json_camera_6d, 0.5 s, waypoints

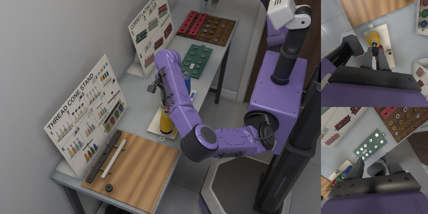R 228 -476 1521, -10 55 83, 79 -46 40, 64. L 26 -25 1273, 0 66 75, -61 -59 52, 17. Base. Camera 1131, 0 -66 -75
{"right": {"position": [0.228, -0.476, 1.521], "rotation": [-0.603, -0.695, 0.391, 0.791, -0.459, 0.404], "gripper": 0.064}, "left": {"position": [0.026, -0.025, 1.273], "rotation": [-0.791, 0.459, -0.404, -0.612, -0.592, 0.525], "gripper": 0.017}, "base": [0.000, 0.000, 0.000]}

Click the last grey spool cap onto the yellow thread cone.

{"right": {"position": [0.228, -0.476, 1.521], "rotation": [-0.603, -0.695, 0.391, 0.791, -0.459, 0.404], "gripper": 0.064}, "left": {"position": [0.026, -0.002, 1.299], "rotation": [-0.791, 0.459, -0.404, -0.612, -0.592, 0.525], "gripper": 0.011}, "base": [0.000, 0.000, 0.000]}
